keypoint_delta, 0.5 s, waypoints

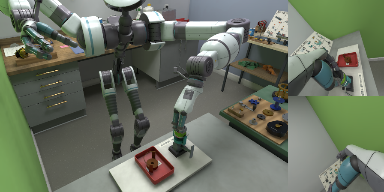R -263 217 623, 89 38 -26, -20 -19 -96, 119, tips 21 -14 152, 30 130 154, 6 130 155. L 153 563 650, 1 100 1, 44 -1 90, 24, tips 22 -36 153, 33 -80 154, 9 -80 155. Base. Camera 735, 0 54 84, 100 0 0

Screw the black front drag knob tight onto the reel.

R500501500501500500501500500t500500500i500500500m500500500 L503500500505500472490499525t501485496i499508498m500508497 B500500500
